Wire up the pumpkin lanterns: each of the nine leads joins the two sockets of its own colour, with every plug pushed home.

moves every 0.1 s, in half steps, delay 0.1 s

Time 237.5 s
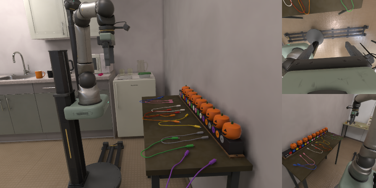C516 R464521447500600500501500400110e414458522

hold
B500495500
B500483500
B500467500
B500454500
B500448500
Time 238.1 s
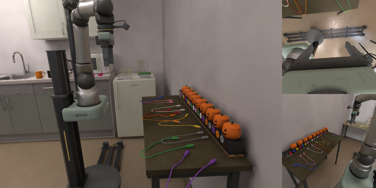C516 R464521437500600500501500400110e414458515

B500448501
B500454501
B500466500
B500482500
hold
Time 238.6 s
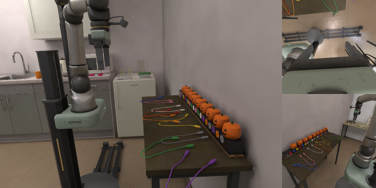C516 R464521413500600500501500400110e414458489

hold
hold
hold
hold
hold
R500508500e500508500
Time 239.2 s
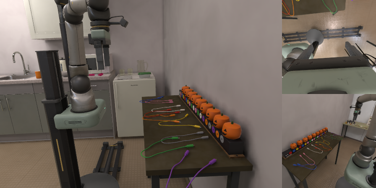C516 R464521413500600500502500400110e414458488

R500520500e500520500
R500532500e500534500
R500544500e500540500
R500554500e500542500
R500550500e500542500
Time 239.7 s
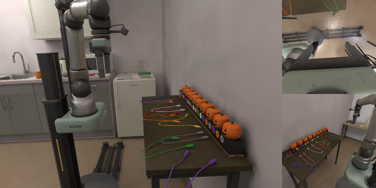C516 R464530413500600500502500400110e414464488

R500542500e500542500
R500540500e500542500
R500540500e500542500
R500540500e500542500
R500540500e500542500
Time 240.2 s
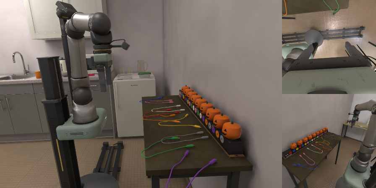C516 R464542413500600500502500400110e414476488

R500542500e500542500
R500542500e500542500
R500540500e500542500
R500532500e500542500
R500518500e500530500
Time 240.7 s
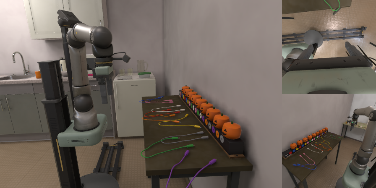C516 R464553413500600500502500400110e414487488

hold
hold
hold
hold
R506504521500498500460
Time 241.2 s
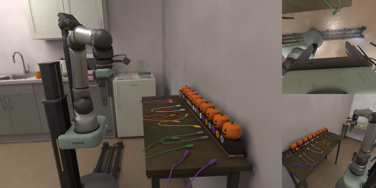C516 R464554413500600500502500400110e414491488

R516508545499498498460
R526512576500496496460
R534516596500496496460
R538518610500496496461
R540518615500494496500
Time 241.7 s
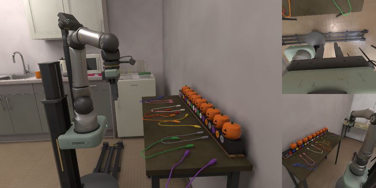C516 R471557431503600500504500400025e411490498

R541518617502494495500
R542518619502494495500
R542518619502494495500
R542518619500494496500e481506538
R541518617500494496500
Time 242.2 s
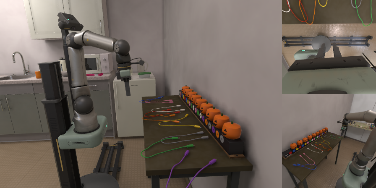C516 R482562464507600501510500401025e403490511

R541518617502494495500
R543518617501494493500
R541518617502494495500
R541518617502494495500
R543518617502494495500
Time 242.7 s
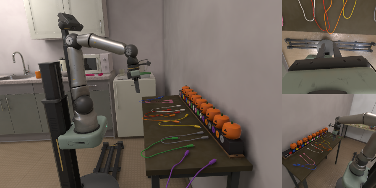C516 R493567496512599501516500401025e400491516

R543518618502494495500e523496488
R543518617502494495500
R543518617502494495500
R543518618501492493500
R543518618501494493500
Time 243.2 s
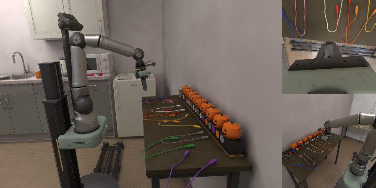C516 R505572529516599503521499402025e408490510

R543518618502494495500
R543518618504494494500
R543518618504494494500
R541518617502494495500
R543520617502494495500
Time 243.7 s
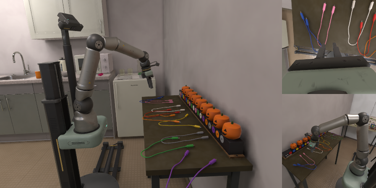C516 R516577561520598506527500404025e436495499

R541518613502494495500
R539516603502494495500
R530514581500496496500e557538544
R520510555500498496500e539528532
R513504527
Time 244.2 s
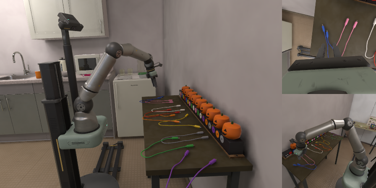C516 R525582588524597508531500405025e459506510

hold
hold
hold
R502520499500498496491
R506544500503498492500
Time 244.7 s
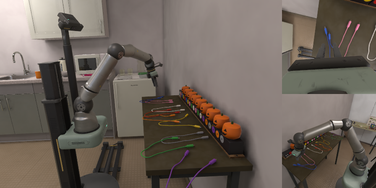C516 R526582590525596508531500405024e461508512

R511562500506500489500
R513572499506500487500
R516574502503500490500
R522570506
R520556507
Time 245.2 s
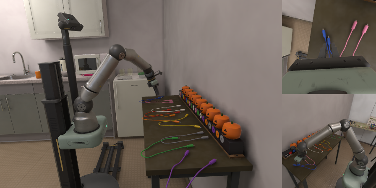C516 R530600591534594511532500405016e463510514

R513538506
R505518502
hold
hold
R502504499
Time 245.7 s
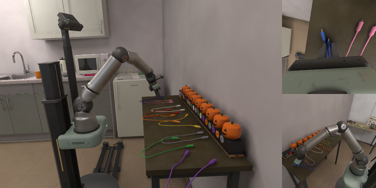C516 R532607592534593512532500405016e467513517

R502504499500500500484
hold
hold
hold
hold
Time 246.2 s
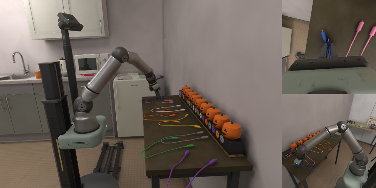C516 R532607592534593512532501405010e467513517

hold
R502488495500502500500e499498492
R505474485500508500500e493492488
R508474462500524500500e483484490
R512484439498538501500e477480492
R513492426498546501500e479482491
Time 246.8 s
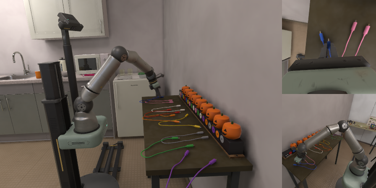C516 R533603588535593509524501403010e466512515

R512498424498548501500
R512506428501544502500
R510512440501538502500
R507520463498524501500
R503524490
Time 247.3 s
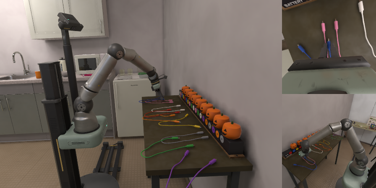C516 R537603569534594495483501402010e461508512

R500518500
hold
hold
hold
R501500502502500499510
hold
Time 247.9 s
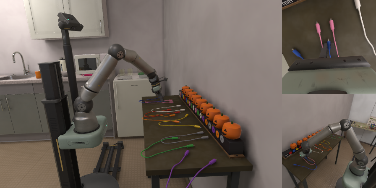C516 R537607567534594492479499402010e462509513

R500500500
hold
hold
hold
R494482500500500500505
R486462503
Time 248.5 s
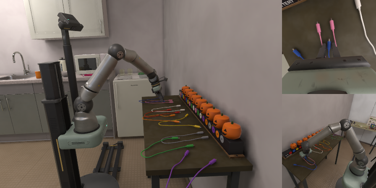C516 R537607567534594493479500402025e462509513

R478442505
R478434498500498500500
R483446468500490500500
R496468431498480501500
R506490403500474500500e463478441
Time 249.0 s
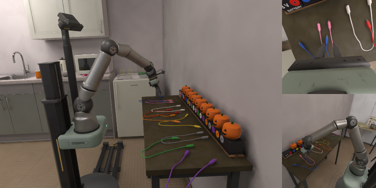C516 R532592563535594495485500401025e453502510

R510504392500472500500e468484437
R515510386500470500500
R513510389500468500500
R514510391500470500500
R513510400500472500500
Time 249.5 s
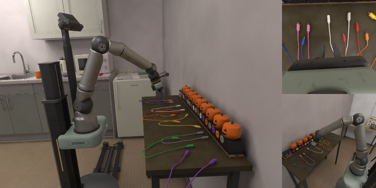C516 R535593533535594505512500401025e444498494

R509508425500478500500
R506504450499486498500
R504502477
hold
R500500500
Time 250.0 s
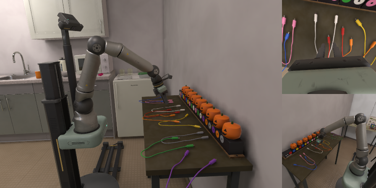C516 R537595518535593510526500404025e441499484

hold
R500502500e505504491
R505516502e515508490
R510530503501500502500
R516542507
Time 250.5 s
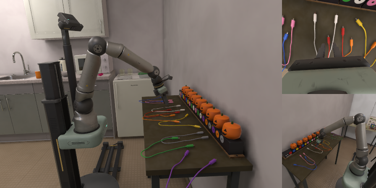C516 R538597519535593509526500403025e443499483

R517550506
R515544505
R510528503
R507514501
hold
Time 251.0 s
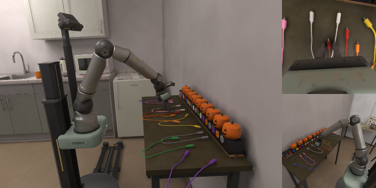C516 R542607520534593510526500404025e452504482

hold
hold
R500506500500500500475
hold
hold
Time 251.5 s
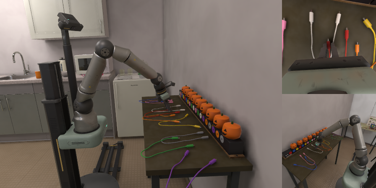C516 R542607519535593509526500403011e452504483

hold
hold
hold
R492486501
R485462500
R480436504
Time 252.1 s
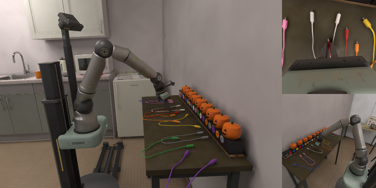C516 R541605520534593509526500403010e451503483

R483428517500502500500
R505448554500506500500
R528478590501510502500
R539496607501512502500e561524540
R540498609500512500500e565530545
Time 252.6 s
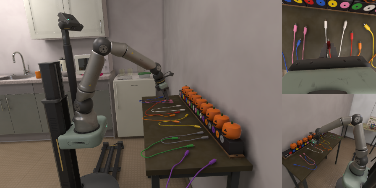C516 R542592534534594508521500402010e447500489

R541500608499512498500e565534554
R542500608500512500500
R542500608500512500500
R542500608500510500500
R540500609500510500500
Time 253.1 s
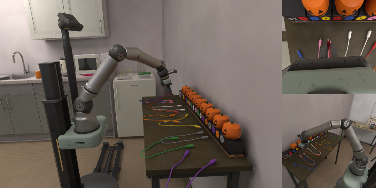C516 R553592564534594503509500400010e465510504

R540504600500510500500
R542520578499508498500
R545534549501506497500
R542528524
R535516507
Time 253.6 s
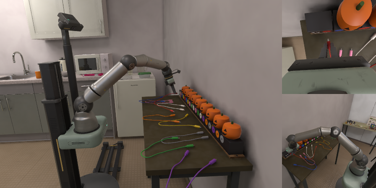C516 R565597584534594501502500400010e478526523

R521506498500500500500
hold
hold
hold
R507500501
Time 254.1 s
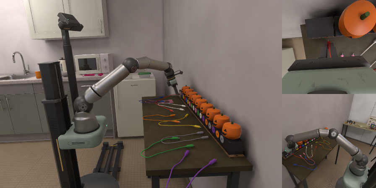C516 R569598584534594501502500400010e481531525

R514498503499500498500
R520500501
R523500497500500496500
R530502494501500493500
R536502494503500490500
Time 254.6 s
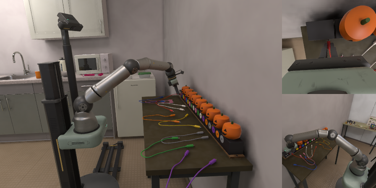C516 R571598585534594500502499400010e482533527

R535502495
hold
hold
hold
R534502493500500489500
R536502492
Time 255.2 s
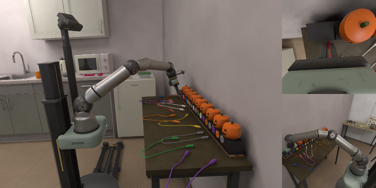C516 R572598585534594501502500400010e483534527

hold
hold
R516500496501502493500e503498490
R502500499501502497500
R498500501
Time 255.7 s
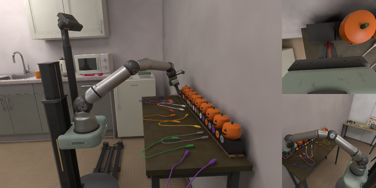C516 R572598585534594500502500400010e483535527

hold
R499500498500500500500
hold
R498500501500500500515
hold
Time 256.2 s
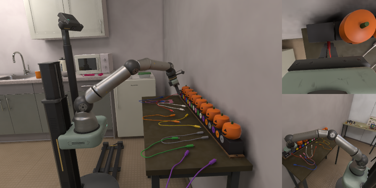C516 R572598585535594501502500400016e483534526

hold
hold
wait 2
R493482499
R487466494500502500500
R477458468500516500500
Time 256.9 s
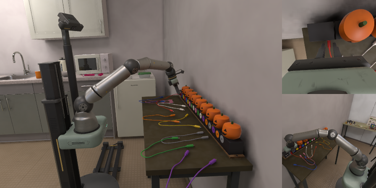C516 R571596585535594501501500400025e482533526

R467464440500530500500
R464472417500542500500
R465484408500548500500
R466492404498550501500
R465490402498550501500
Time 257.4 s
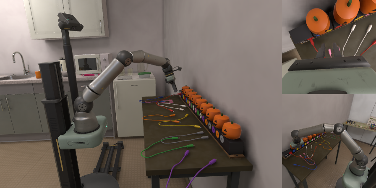C516 R562588565534594489468500405025e473519518

R466490404500550500500e468464468
R464490405500550500500
R464492405500550500500
R464492407498550501500
R465490408498548501500
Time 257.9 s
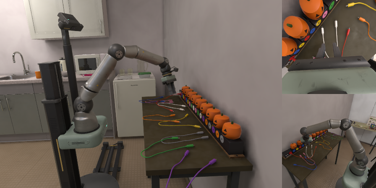C516 R552586539525593475428501431025e463509511

R467490418500544500500
R475492437500534500500
R484496459499522503500
R492500480498510501500
R499500492500504500500
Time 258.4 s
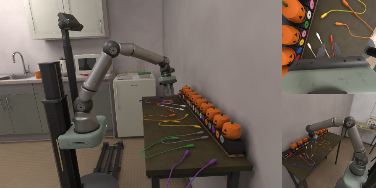C516 R545584522515593468410500457025e457504507

hold
hold
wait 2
R499500503
hold
R501500502
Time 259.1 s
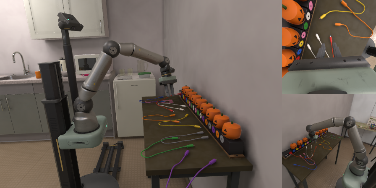C516 R545584521515593468409500458025e456504507

hold
hold
hold
R498518494503498501500
R496538491508496503500
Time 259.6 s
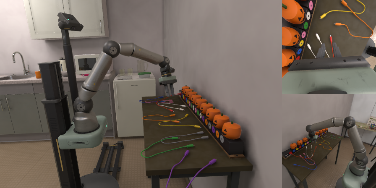C516 R545584522515593468409500458025e457504507

R495556487513494506500
R494568485513492506500e515510472
R500570483509496505500
R504566483
R506552489
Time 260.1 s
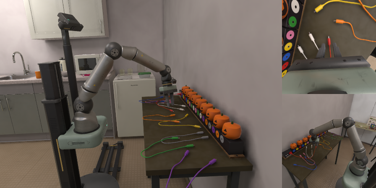C516 R545601518512597477411500454025e460507502

R505536491
R502518495
hold
hold
hold
R501500502500500500475
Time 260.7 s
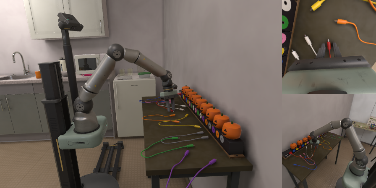C516 R545608516512597477411500454025e463509501

hold
R500500500
hold
hold
hold
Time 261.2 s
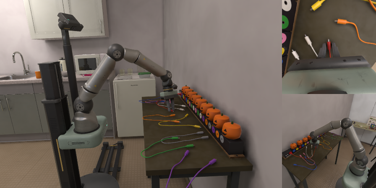C516 R545608516512597477411500454011e463509502

hold
hold
hold
hold
R498482505
R496460510500498500500
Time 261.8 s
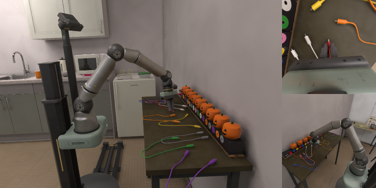C516 R545608516512597477411500454010e463509501

R495440519500494500500
R499432530500488500500
R511448543500472500500
R523472551500456500500
R529490555501450502500
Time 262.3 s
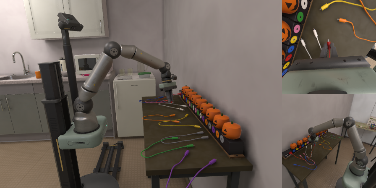C516 R546593523515597478417500444010e459506503

R531498555501448502500
R531502555502448499500e526518494
R531502555502450499500
R530500553500450500500
R528502553501450502500
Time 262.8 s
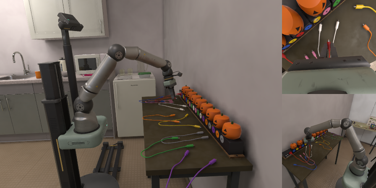C516 R554592538522597488453500412010e465510503

R528504553501450502500
R531508550500452500500
R538522541500462500500
R542534528502474499500
R540530514502486499500
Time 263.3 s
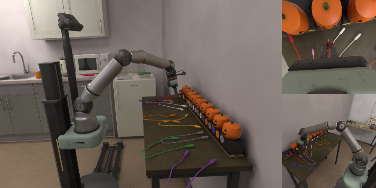C516 R562595551524597498496499400010e474518505

R532514504
R519506499
R506502500
hold
hold
